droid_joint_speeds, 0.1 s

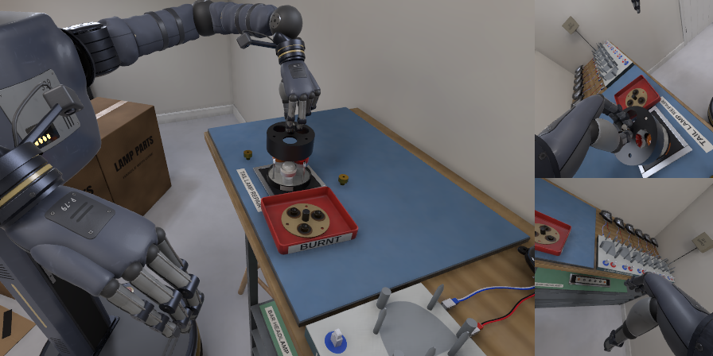R joints 69 70 -45 136 70 -95 58, 431 -263 207, 0 0 -100, 100 0 0, 96, tips 15 -12 123, 21 106 124, 4 106 125, -13 107 122, -28 104 102. L joints 100 60 -94 99 112 -61 -28, 537 222 172, 0 0 -100, -45 89 1, 6, tips 15 -35 124, 25 -56 126, 6 -57 125, -10 -42 56, -22 -42 51. Torso joints 692. Base. Camera 595 -431 497, -14 79 -59, 98 18 1

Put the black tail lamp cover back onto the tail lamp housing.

[-0.01, 0.02, 0.01, -0.03, 0.01, 0.03, -0.03, 0.00, 0.000, 0.000, 0.000, 0.000, 0.000, 0.000, 0.000, 0.000, 0.000, 0.000, 0.000, 0.000, 0.000, 0.000, 0.000, 0.02, -0.06, -0.07, -0.03, -0.01, 0.05, 0.02, 1.00, 0.000, 0.000, 0.000, 0.000, 0.000, 0.000, 0.000, 0.000, 0.000, 0.000, 0.000, 0.000, 0.000, 0.000, 0.000, -0.004, 0.000, 0.000, 0.00]
